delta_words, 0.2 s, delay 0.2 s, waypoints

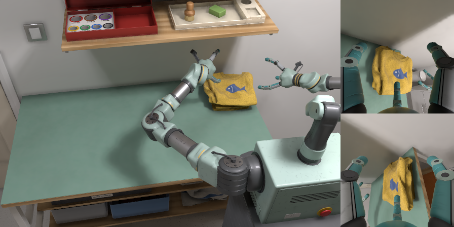R 491 1055 1344, -61 38 70, 19 92 -33, 140, tips 0 -78 147, 68 39 147, -67 39 147. L 194 981 1312, 32 45 83, 41 -86 31, 141, tips 0 79 147, 68 -39 147, -68 -39 147. Base. Camera 1993, 1 70 71, 100 -1 0

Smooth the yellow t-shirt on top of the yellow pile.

R cw 1 open 1t500499500i500499500m500500500 L left 14 down 16 tipaway 0 close 1t500500500i500500500m500500500 B500500500
